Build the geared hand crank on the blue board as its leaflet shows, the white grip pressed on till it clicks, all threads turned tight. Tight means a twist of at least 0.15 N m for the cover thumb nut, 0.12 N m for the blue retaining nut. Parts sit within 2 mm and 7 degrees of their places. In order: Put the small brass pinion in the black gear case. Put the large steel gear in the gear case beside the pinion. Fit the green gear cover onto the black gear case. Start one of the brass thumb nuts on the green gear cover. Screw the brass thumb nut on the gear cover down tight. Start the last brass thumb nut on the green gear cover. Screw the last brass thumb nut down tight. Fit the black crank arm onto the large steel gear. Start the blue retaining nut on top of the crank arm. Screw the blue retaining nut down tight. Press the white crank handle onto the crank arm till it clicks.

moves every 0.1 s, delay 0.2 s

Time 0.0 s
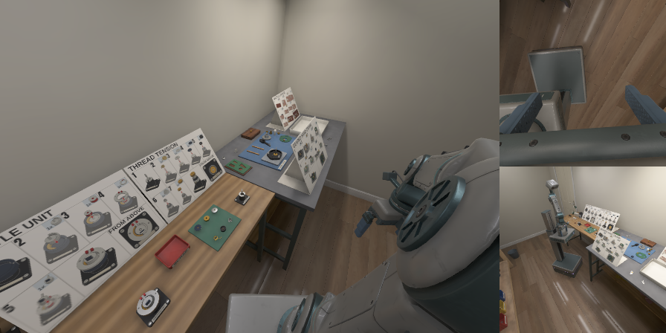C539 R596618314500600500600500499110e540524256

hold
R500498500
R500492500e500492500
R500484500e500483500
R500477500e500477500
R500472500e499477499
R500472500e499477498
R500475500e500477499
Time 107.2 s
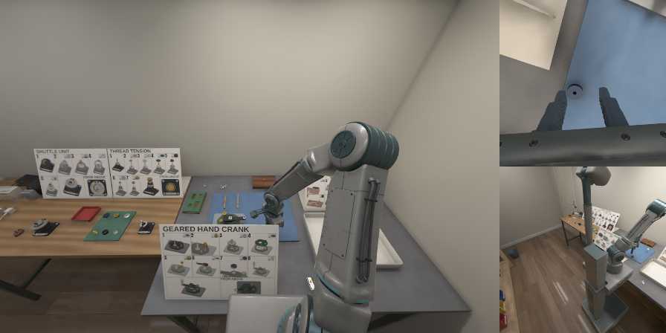C539 R529684354499600500456499590042e560550323

R500508500
hold
hold
R501506501
R502512501
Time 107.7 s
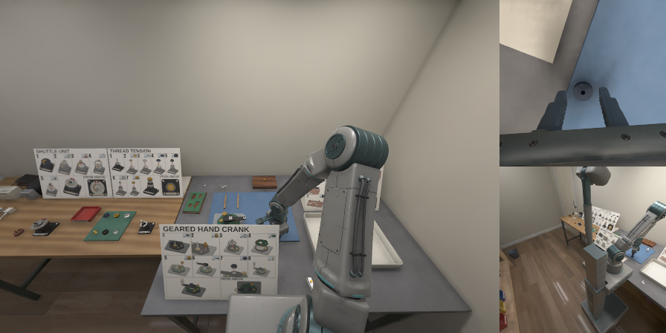C539 R532690354500600500454500589042e559552326

R501514501
R501510500
R500505500
hold
R500501500
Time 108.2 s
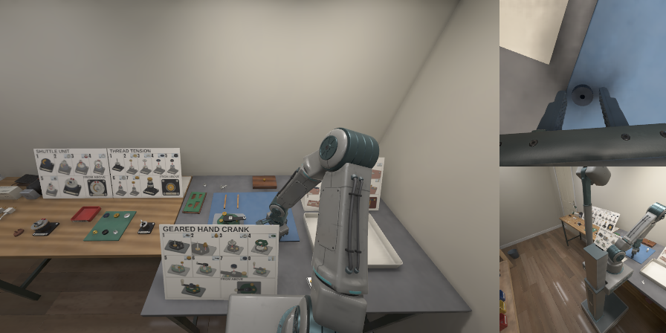C539 R532695354500600500454500589042e557555329

hold
hold
R500500500500500500460
R500500500500500500460
R500500500500500500460
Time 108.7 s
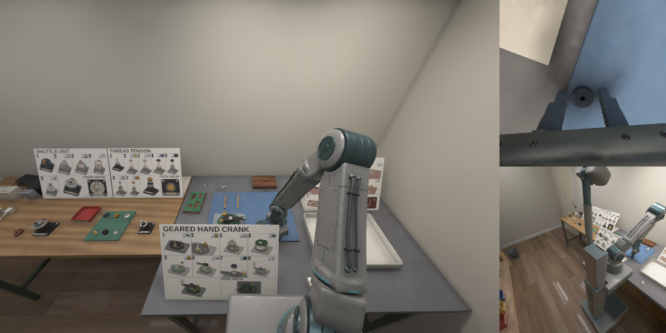C539 R532695354500600500454500589042e557555329

hold
R500493500
R499483500500499500500
R495469501500494500500
R487459503500487500500
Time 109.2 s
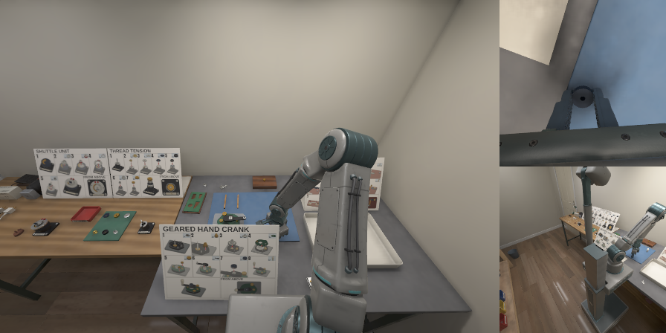C539 R532692354500600500454500589027e558554327

R476456507500476500500
R465460510500465500500e511493489
R456469513499456500500e507504503
R451479515499450500500
R447488516499447500500
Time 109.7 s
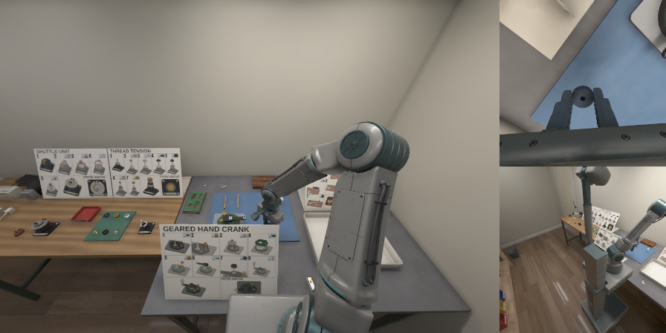C539 R521675357500600501424500565027e563548320

R445493516500445500500
R445496517500444500500
R445498517500444500500
R448502515500447500500
R454505513500453500500
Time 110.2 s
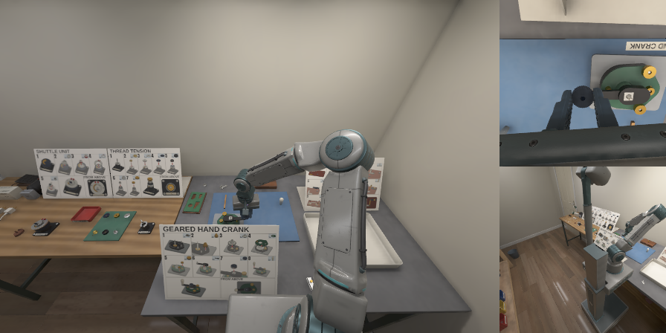C539 R492669365500600500405500469027e558561334

R467509509500466501500
R482511505500481501500
R493512502500492501500
R499510501
R500507500
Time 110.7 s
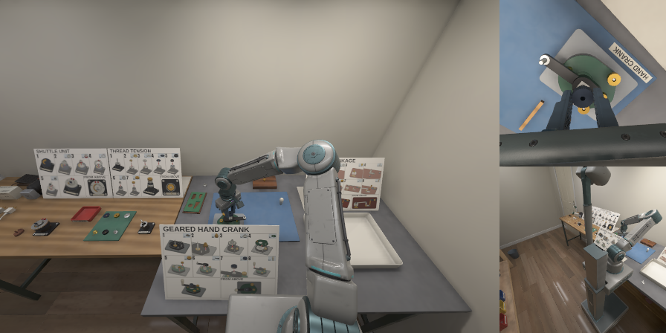C539 R478673369500600499432500427027e551571342

hold
hold
R500500500
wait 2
R500501500
R500503500
R500506500
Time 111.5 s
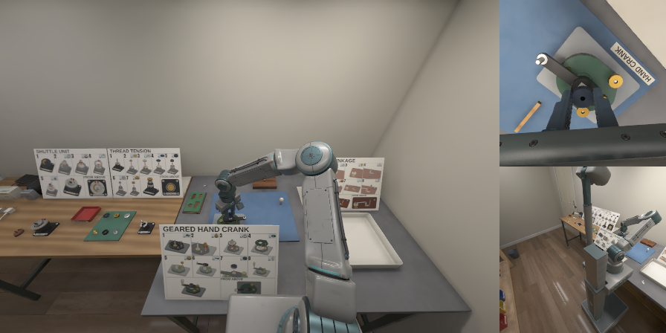C539 R477676369499600500433499426027e550573344

R500507500
R500507500e500506503
R501506500500504500500e500504502
R500503500500524500500e495497499
R500502500501546500500
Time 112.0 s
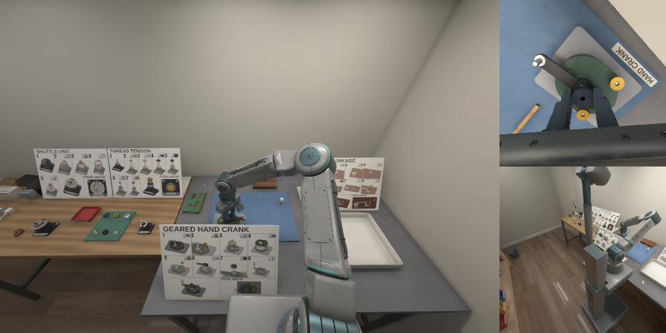C539 R478678369500600500433499426027e549574344

R500502500501560500500
R501502500500563500500
R501502501500564500500
R501501501500564500500e483486491
R501501501500564500500
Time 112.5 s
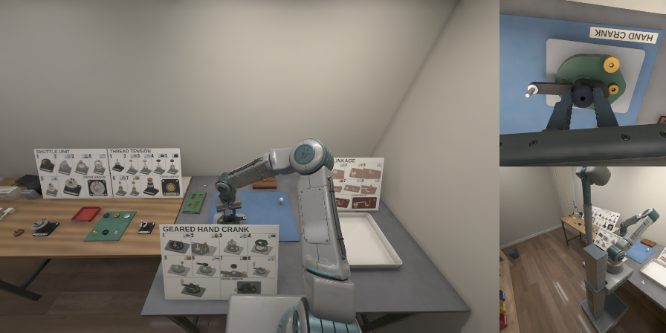C539 R478679370500600500400500500027e542567341

R501501501500564500500
R501501500501564500500
R501501500501564500500
R501501500501563501500
R501501500501563501500
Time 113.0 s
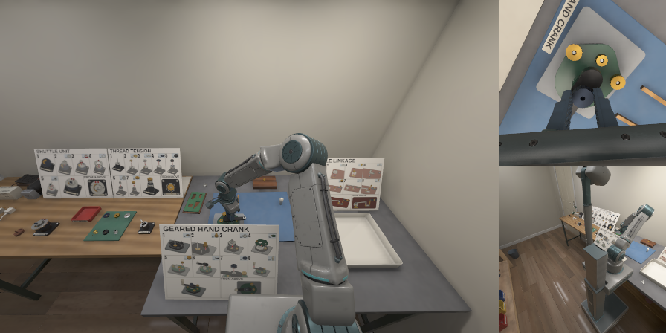C539 R478679370500600500454500589027e533560335

R501500500500563500500
R501500500500563500500
R500500500500563500500
R500500500500563500500e481494490
R500500501500563500500
